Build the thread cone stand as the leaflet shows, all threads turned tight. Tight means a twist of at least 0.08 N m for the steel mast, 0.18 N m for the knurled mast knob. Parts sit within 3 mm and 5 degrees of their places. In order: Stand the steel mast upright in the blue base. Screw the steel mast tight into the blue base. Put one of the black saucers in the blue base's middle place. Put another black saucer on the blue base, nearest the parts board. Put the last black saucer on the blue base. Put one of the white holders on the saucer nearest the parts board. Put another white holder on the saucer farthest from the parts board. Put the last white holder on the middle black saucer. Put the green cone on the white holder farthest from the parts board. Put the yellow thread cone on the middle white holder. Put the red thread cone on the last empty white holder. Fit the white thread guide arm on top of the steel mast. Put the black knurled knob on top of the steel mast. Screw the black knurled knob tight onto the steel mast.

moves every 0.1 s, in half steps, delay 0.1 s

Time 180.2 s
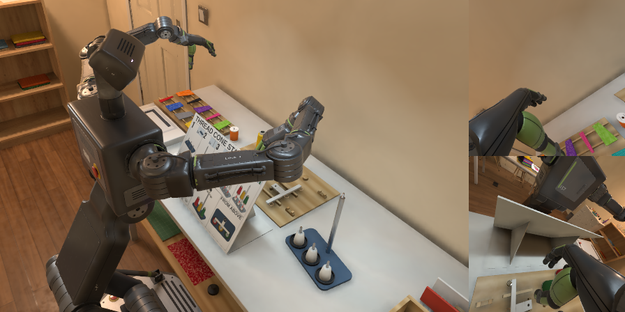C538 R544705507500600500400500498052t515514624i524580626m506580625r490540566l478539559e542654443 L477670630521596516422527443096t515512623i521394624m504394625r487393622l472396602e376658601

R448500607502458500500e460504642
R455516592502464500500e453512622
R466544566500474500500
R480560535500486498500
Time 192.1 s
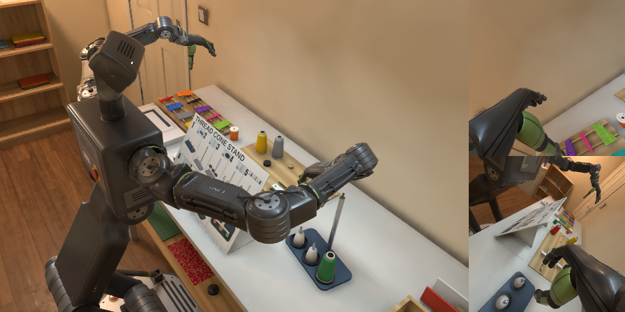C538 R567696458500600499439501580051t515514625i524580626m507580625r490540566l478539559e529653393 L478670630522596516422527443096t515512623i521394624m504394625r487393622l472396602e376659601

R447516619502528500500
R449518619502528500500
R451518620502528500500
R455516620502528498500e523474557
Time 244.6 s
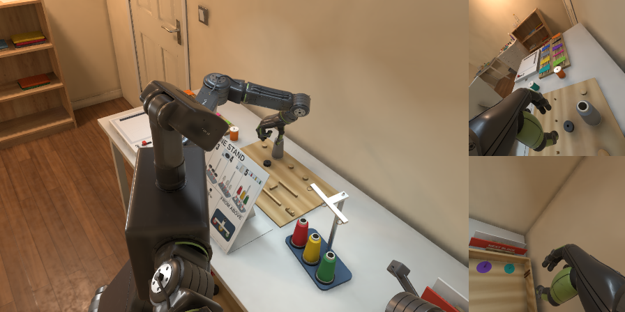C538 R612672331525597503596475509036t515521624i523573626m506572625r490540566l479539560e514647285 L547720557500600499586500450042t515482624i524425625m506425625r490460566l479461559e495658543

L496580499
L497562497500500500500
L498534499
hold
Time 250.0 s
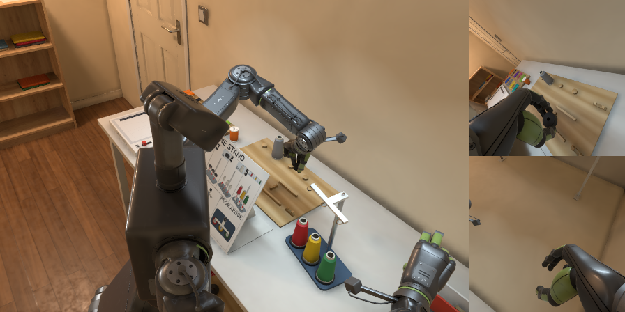C538 R612668387546551573530414542038t515520624i523573626m506573625r490540566l479539560e529667290 L567706502500600500510500401022t515471624i524434626m507435625r490457556l478459551e517642529

R460514571512440492500 L536436400497550500500e531436440
R458516567512440495500 L534436401497550500500e528442440
R456518563510440498500 L534436401498550499500e526456443
R456520557508440499500 L536438403498550499500
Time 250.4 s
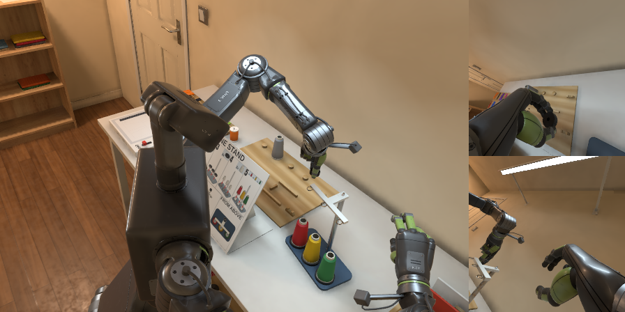C538 R603671403512542590506409541038t515520624i523573626m506573625r490540566l479539560e542672301 L575693480500600500473500404022t515471624i524434626m507435625r490457556l478459551e524628516

R457520553507442501500 L536438403500550500500
R460520545506446502500 L533438406498548499500
R465520536506454502500 L531442412498546499500
R474528525504468501500 L524466429498538499500e516486461
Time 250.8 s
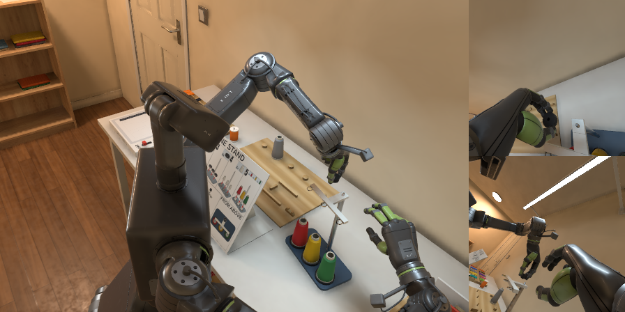C538 R593676414473536589490407535038t515520624i523573626m506573625r490540566l479539560e554675317 L584679459499600500439500420022t515471624i524434626m507435625r490457556l478459551e530622505

R484542513502484501500 L513506459498522499500
R492540504500494500500 L503526484
R496522502 L500520497500502500500
hold
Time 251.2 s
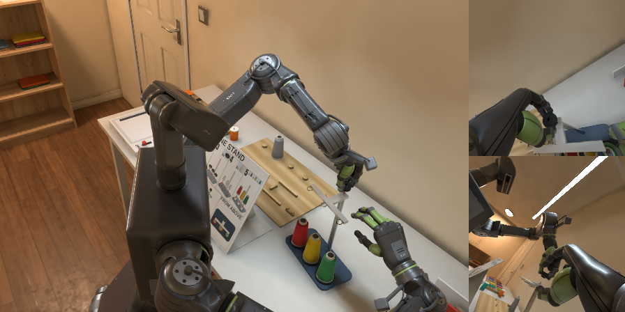C538 R589684417459534585486406531038t515520624i523573626m506573625r490540566l479539560e557680326 L587678448500600500426500433022t515471624i524434626m507435625r490457556l478459551e533621500

L496498502
hold
hold
hold
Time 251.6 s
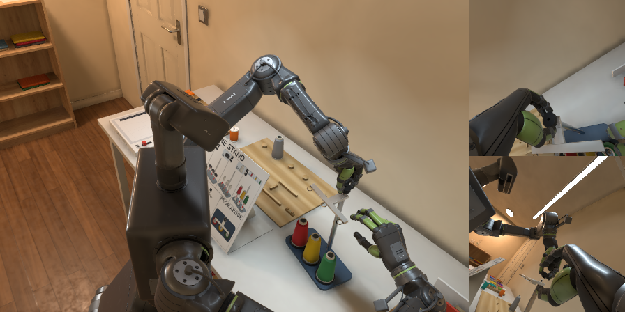C538 R589685417459534584485406531038t515520624i523573626m506573625r490540566l479539560e558680326 L587679448499600500426500433022t515471624i524434626m507435625r490457556l478459551e533622500

hold
R499496502
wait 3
L497502500i498512496
L500506500
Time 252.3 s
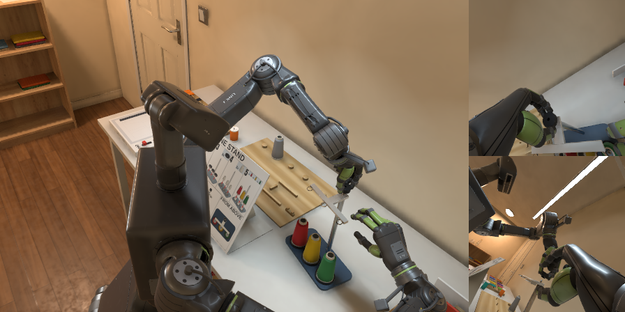C538 R589685417459534584485406531038t515520624i523573626m506573625r490540566l479539560e558680326 L587679448499600500426500433022t515471624i524434626m507435625r490457556l478459551e533622500

L500510500
L497510500
hold
L497500500
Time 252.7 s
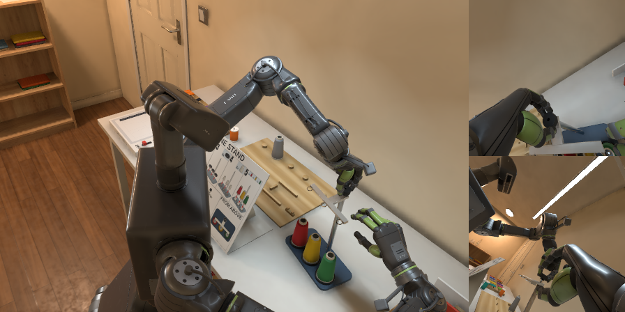C538 R589685417459534584485406531038t515520624i523573626m506573625r490540566l479539560e558680326 L588681448499600500426500433022t515472624i524434625m507435625r490457556l478459551e534623500

hold
hold
R487506515500502500500
R479514529500504500500
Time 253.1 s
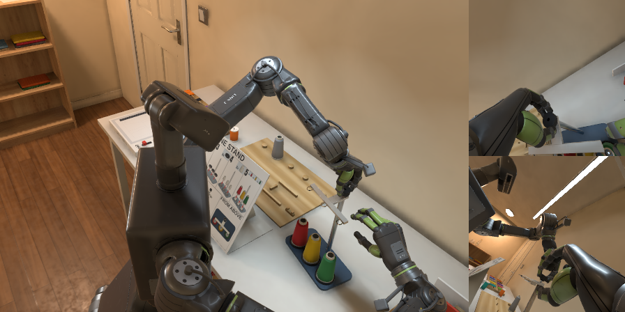C538 R589685417459534585485406531038t515520624i523573626m506573625r490540566l479539560e558680326 L588682448499600500426500433022t515472624i524435625m507435625r490457556l478459551e534623500

R476516532500504500500
R482512529
R484508529
R487508525
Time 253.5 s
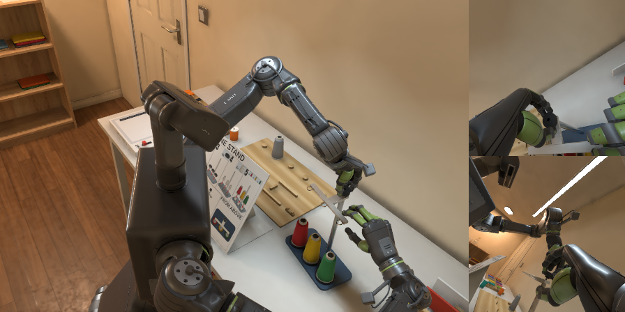C538 R585688424461534585486406531038t515520624i523573626m506573625r490540566l479539560e557682327 L588682448499600500426500433022t515472624i524434625m507435625r490457556l478459551e534623500

R490504515
hold
hold
Rt500506500i500494500m500495500
hold
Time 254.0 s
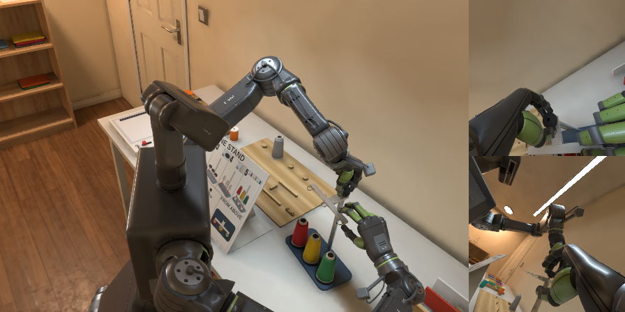C538 R584689427461534585486406531038t515520624i523573626m506573625r490540566l479539560e558683328 L588682448499600500426500433022t515472624i524434625m507435625r490457556l478459551e534623500

Rt500505500i500494500m500495500
Rt500505500i500494500m500495500
Rt500504500i500494500m500495500
Rt500505500i500494500m500495500
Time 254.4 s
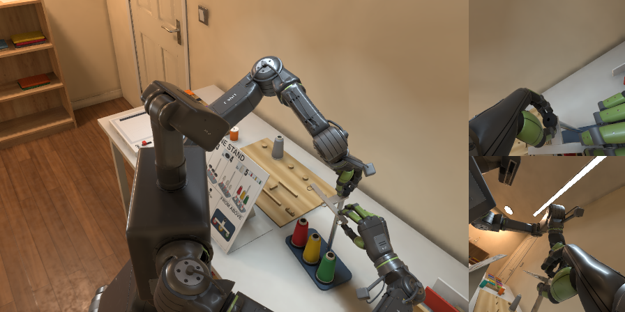C538 R584689427461534585486406531024t515527625i523565626m506567625r490540566l479539560e558683328 L588682448499600500426500433022t515472624i524434625m507435625r490457556l478459551e534623500

Rt500504500i500494500m500495500
Rt500505500i500494500m500495500
Rt500505500i500493500m500495500
Rt500505500i500493499m500495500
